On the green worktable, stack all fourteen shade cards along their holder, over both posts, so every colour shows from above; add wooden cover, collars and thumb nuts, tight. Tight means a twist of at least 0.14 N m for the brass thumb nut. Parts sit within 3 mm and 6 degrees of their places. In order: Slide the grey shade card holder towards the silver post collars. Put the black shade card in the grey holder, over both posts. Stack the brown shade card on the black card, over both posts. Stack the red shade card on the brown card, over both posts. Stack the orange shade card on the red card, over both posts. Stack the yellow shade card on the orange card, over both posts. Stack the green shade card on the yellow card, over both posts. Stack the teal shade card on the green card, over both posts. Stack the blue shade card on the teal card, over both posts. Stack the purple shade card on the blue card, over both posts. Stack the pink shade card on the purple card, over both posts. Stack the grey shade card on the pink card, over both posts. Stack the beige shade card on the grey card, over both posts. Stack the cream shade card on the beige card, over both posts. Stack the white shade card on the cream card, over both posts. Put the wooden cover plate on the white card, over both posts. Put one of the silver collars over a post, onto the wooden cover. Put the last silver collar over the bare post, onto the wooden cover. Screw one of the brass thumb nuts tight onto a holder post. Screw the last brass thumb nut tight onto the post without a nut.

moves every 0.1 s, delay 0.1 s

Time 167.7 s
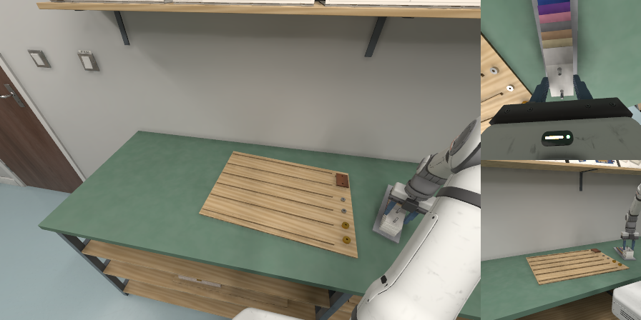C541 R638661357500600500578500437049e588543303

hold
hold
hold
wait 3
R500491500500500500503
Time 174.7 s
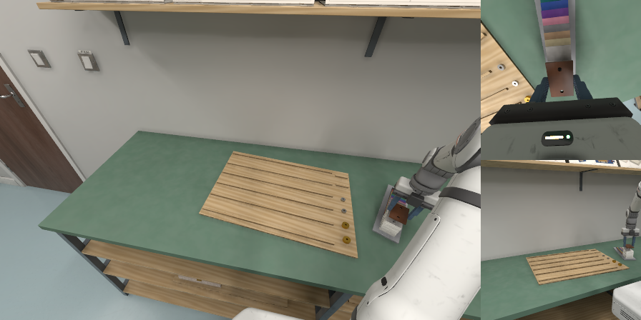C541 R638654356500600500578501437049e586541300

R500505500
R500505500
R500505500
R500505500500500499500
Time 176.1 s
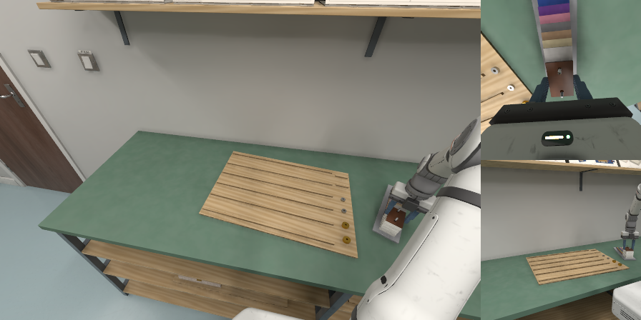C541 R638660357500600500578500437049e588543302

hold
hold
hold
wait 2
R500492499
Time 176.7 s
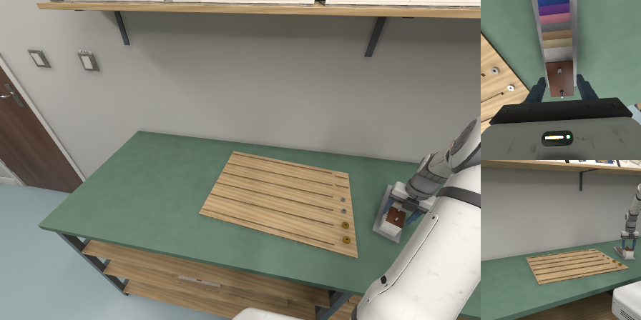C541 R638660357500600500578500437062e588543302

R498485500500499500472
R490478504500494500500
R479477509500489500500
R465489516500485500500
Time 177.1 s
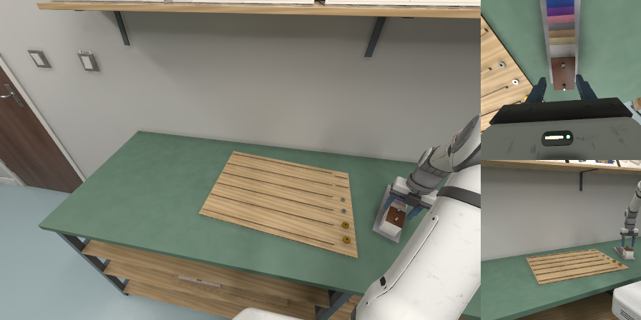C541 R635653358500600500581500442055e585540301

R455506520500483500500
R451520522499482500500
R453525521500483500500
R459527519500485501500
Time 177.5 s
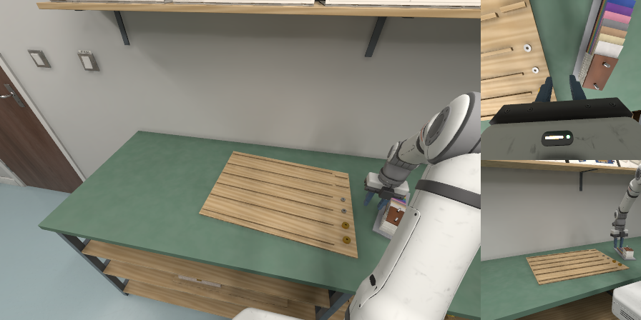C541 R617656366501600500593499464034e577538304

R466526515500488501500
R476521511500492500500
R485514506500495500500
R493507502
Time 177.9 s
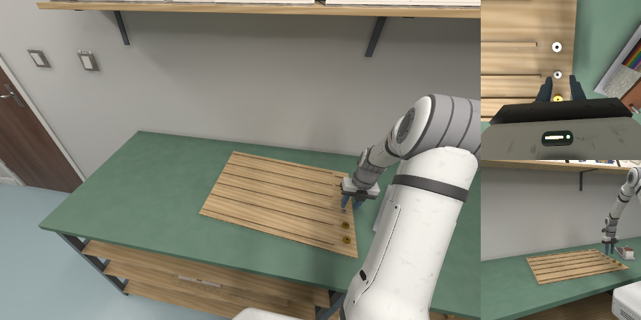C541 R604666372501600499598499479034e573542311

hold
hold
R500499500
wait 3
R500506500
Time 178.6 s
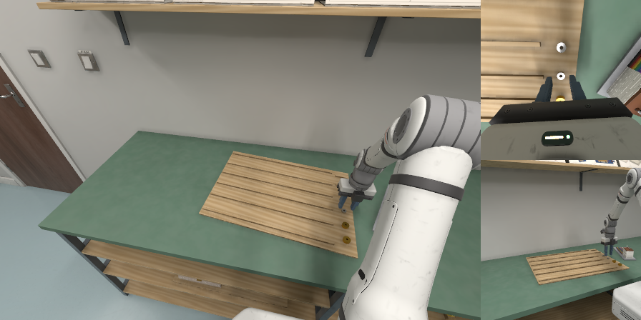C541 R602668373500600500598500480034e572543313

R500512500501500500492
R500514500
R501512499500500500500
R500508499
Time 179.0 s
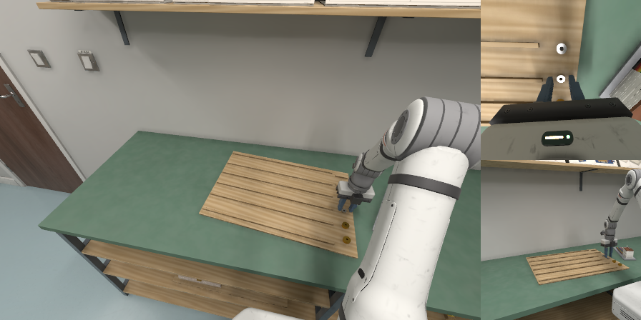C541 R602672373500600500598500480026e573544314

hold
hold
R500499500500500500482
hold
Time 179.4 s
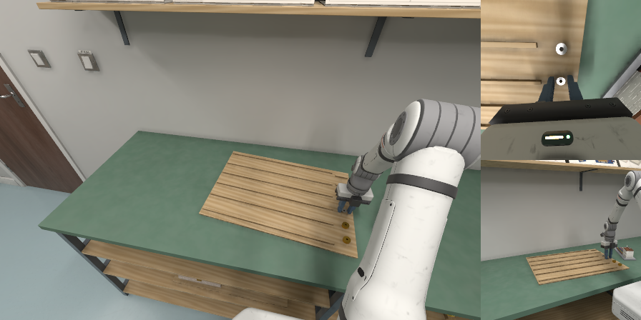C541 R602674372500600500598500480026e574546316

hold
hold
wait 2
R500491500
R500480500
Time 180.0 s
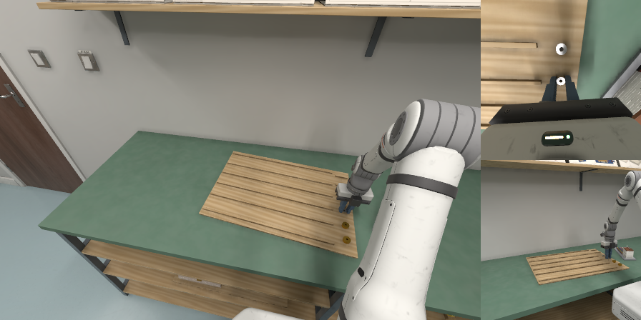C541 R602674373500600500598500480017e574546316

R501463499500503500500
R505453498500507500500
R521454493500513500500
R539464488500519500500
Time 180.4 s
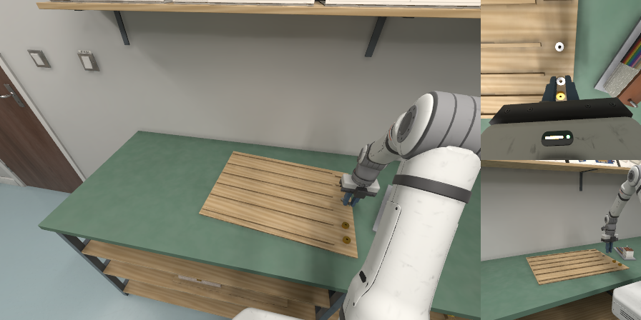C541 R603660372500600500597500475017e571539309

R554481485500520501500
R559495484500519500500
R558503484499516500500
R551504485499513499500
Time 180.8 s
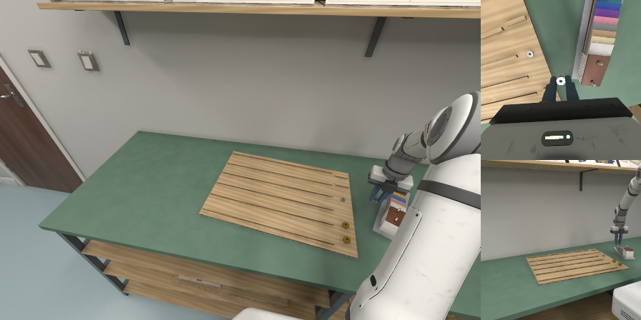C541 R624650366500600500586501449017e579538303

R539504489500509499500
R525504493500505499500
R512502497
R503501499500501500500
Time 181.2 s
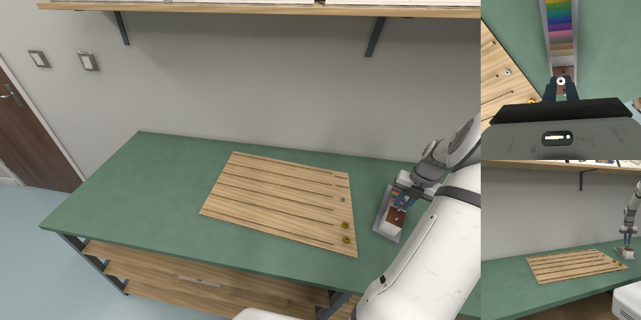C541 R641652361500600500578500437017e587543303

hold
hold
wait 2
R500501500
R500503500
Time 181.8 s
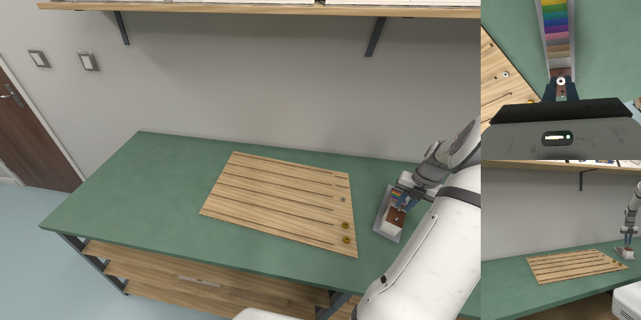C541 R642652361500600500577500437017e588543303

R500504500
R500505500
R500505500
R500505500
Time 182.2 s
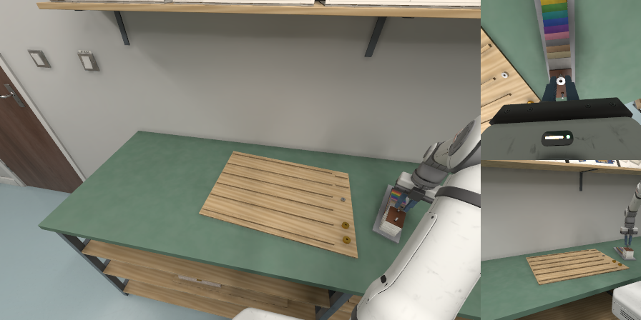C541 R642654361500600500577500437017e589544303

R499505500
R499505500
R500505500
R500505500
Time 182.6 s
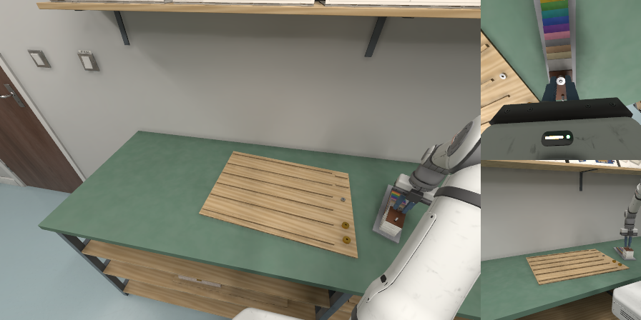C541 R642656361500600500577500437017e589545304

R500504500
R500503500
hold
hold
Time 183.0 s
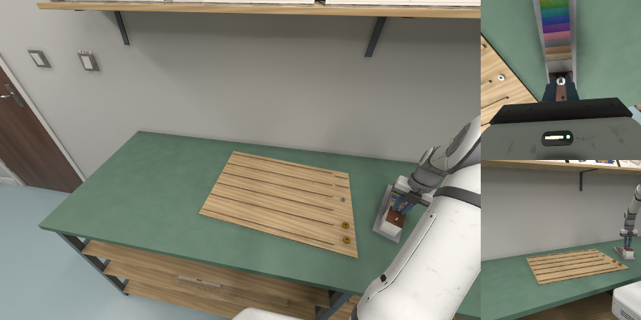C541 R642658361500600500577500437017e590545305

hold
R500500500500500500515
R500500500500500500513
hold
hold
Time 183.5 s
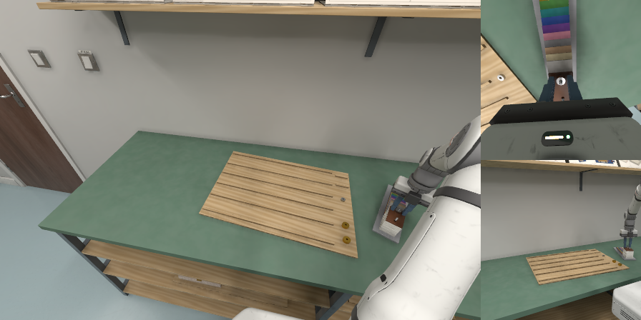C541 R642658361500600500577500437029e590546305

hold
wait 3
R500492500500499500500
R498485501500498500504
R487481508500494500500
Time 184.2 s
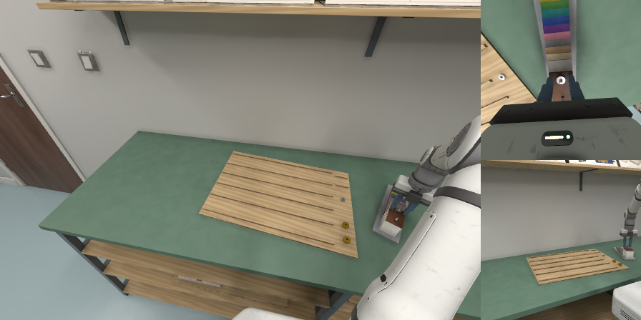C541 R642656361500600500578500437030e589545304

R475484518500488500500
R463496527500485500500
R457509531500484500500
R455519532500483500500
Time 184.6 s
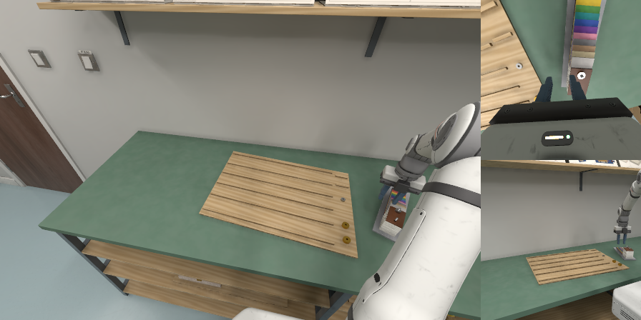C541 R630652370500600500588500452034e583542306

R457523532500483500500
R462526528501485500500
R468526524501488500500
R477521517500492501500
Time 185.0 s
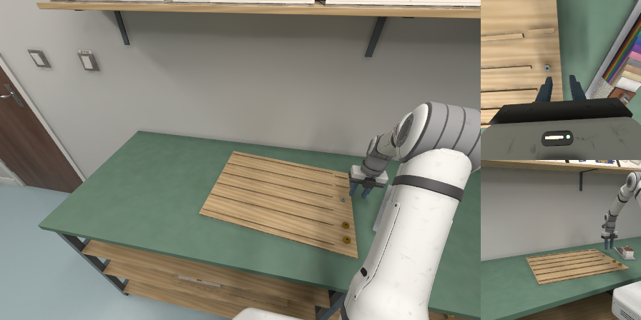C541 R613662383501600500597499474034e577547315

R486514511500495501500
R494507504
R498502500
R499500499
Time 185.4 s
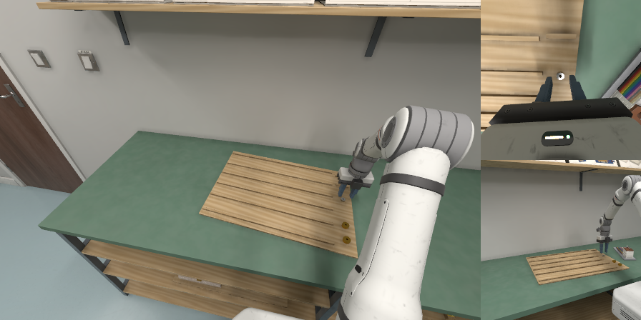C541 R607668387500600500598500480034e575551320

hold
hold
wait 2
R500506500
R500512500500500499492
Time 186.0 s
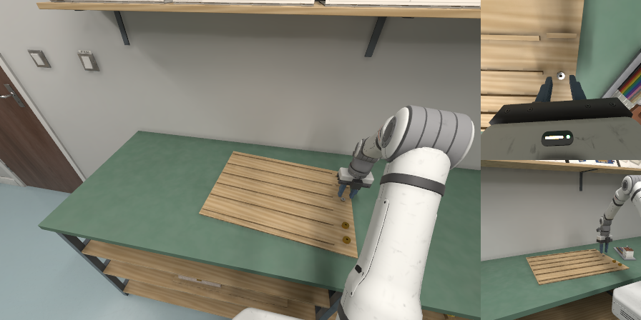C541 R607668387500600500598500480034e575550320

R500515500
R500513500
R500507500
hold
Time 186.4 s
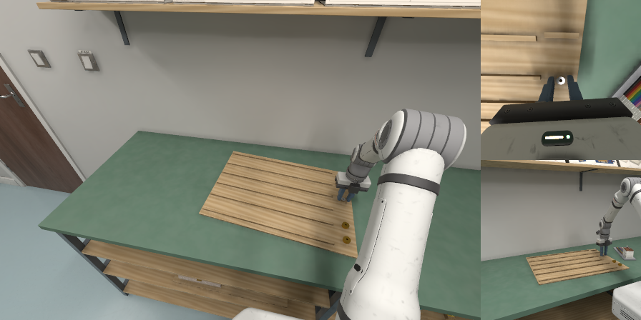C541 R607674387500600500598499480026e576553323

hold
R500500500500500500482
hold
hold
hold
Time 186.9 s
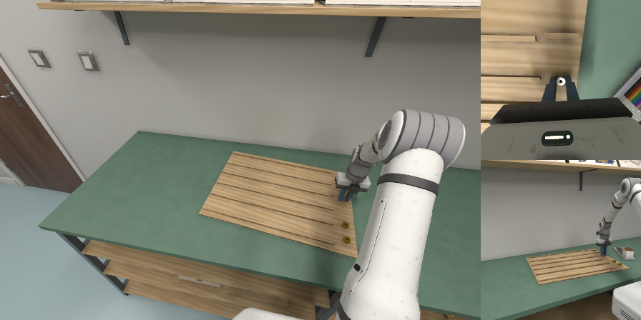C541 R607674387501600500598499480017e576553323

hold
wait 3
R500493499
R500484499
R500470499500501500500
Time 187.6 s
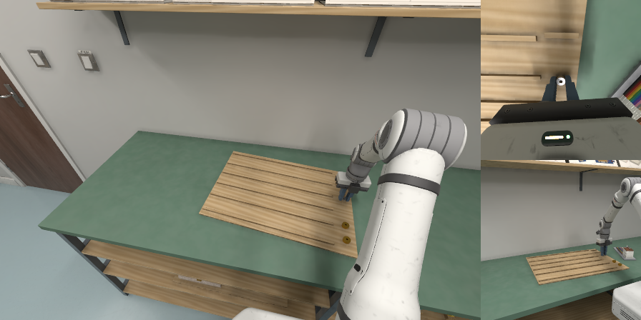C541 R607672387500600500598499480017e576553322

R501459498500504501500
R507454490500509501500
R516458479500514500500
R526473466500517500500
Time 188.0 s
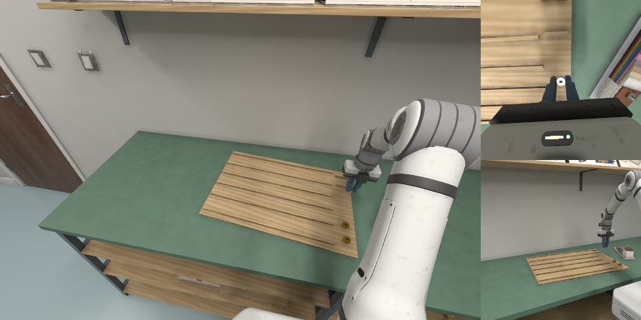C541 R609655384500600500596500471017e574545315

R532489458500517500500
R535499455499516500500
R535501456499515500500
R532503459500513500500
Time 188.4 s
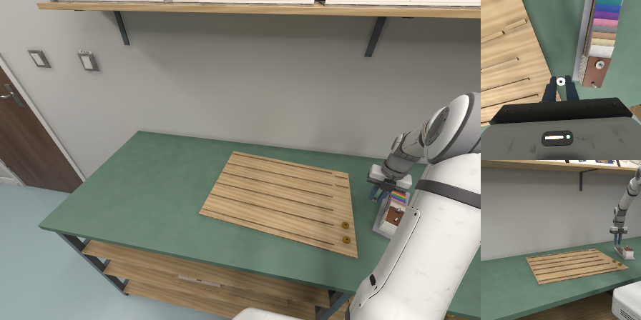C541 R623650366500600500586500448017e577539304

R527504465500510500500
R520504475499506499500
R513503484499503499500
R506502492
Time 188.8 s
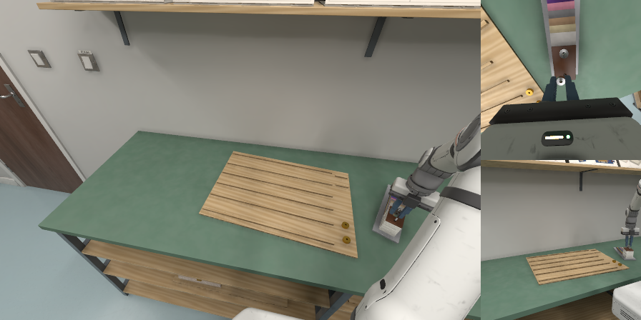C541 R633652353500600500578500438017e582537297

R502500497500501500500
hold
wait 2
R499501500
R499502500
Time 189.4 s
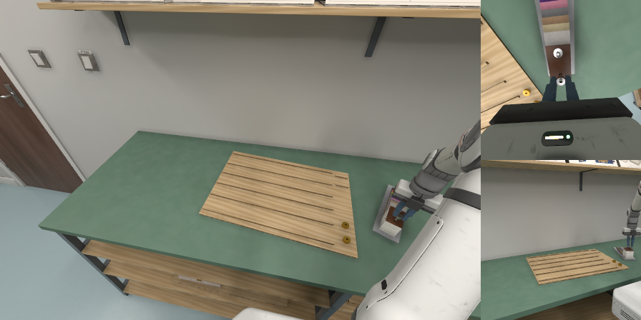C541 R634652352500600500577500437017e583537297

R500503500
R500504500
R500504500
R500505500
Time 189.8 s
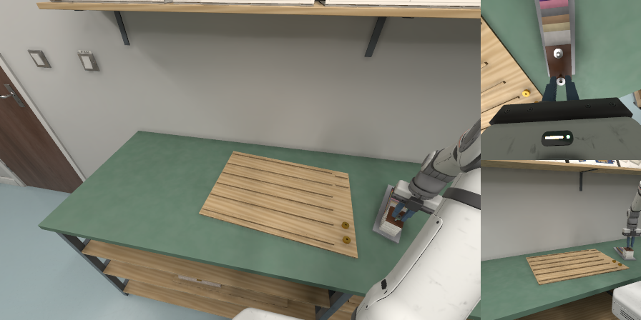C541 R634653352500600500578500437017e583537297

R500505500
R500505500
R500504500
R500505500
